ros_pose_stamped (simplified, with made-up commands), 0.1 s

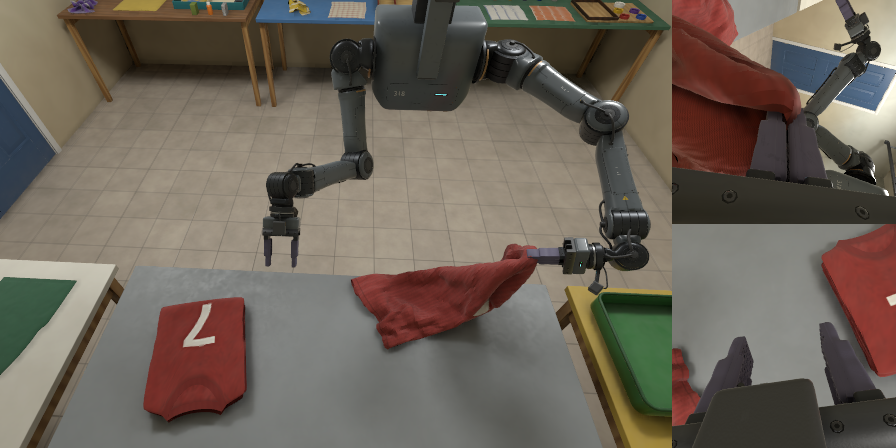R 634 -397 1096, 70 1 -71, 1 -100 0, 60. L 598 272 1123, -17 -94 -31, -6 -30 95, 6. Base. Camera 1201 -210 1937, -64 -4 -76, -6 100 0
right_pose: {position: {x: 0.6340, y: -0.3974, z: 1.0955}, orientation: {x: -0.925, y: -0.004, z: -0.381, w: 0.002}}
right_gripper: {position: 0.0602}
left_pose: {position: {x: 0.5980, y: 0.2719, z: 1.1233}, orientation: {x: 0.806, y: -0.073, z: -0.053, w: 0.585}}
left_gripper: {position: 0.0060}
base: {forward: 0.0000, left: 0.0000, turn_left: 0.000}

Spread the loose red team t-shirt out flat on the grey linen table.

right_pose: {position: {x: 0.6372, y: -0.3711, z: 1.0880}, orientation: {x: -0.926, y: -0.039, z: -0.374, w: 0.012}}
left_pose: {position: {x: 0.5980, y: 0.2723, z: 1.1234}, orientation: {x: 0.806, y: -0.073, z: -0.053, w: 0.585}}
left_gripper: {position: 0.0003}
base: {forward: -0.0001, left: 0.0001, turn_left: 0.000}
